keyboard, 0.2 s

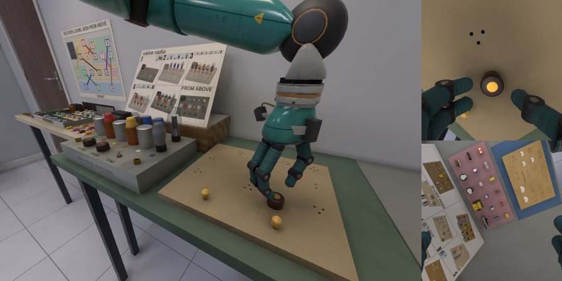R 383 -97 -241, 0 100 0, -66 -1 75, 126, tips 0 -75 146, 12 74 147, -12 74 147. L 126 186 235, 0 100 1, 94 -1 35, 40, tips 0 29 146, 12 -28 147, -12 -28 146. Base. Head 49 23. Camera 236, 0 39 92, 100 0 0

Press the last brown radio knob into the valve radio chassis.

L> d1 f1
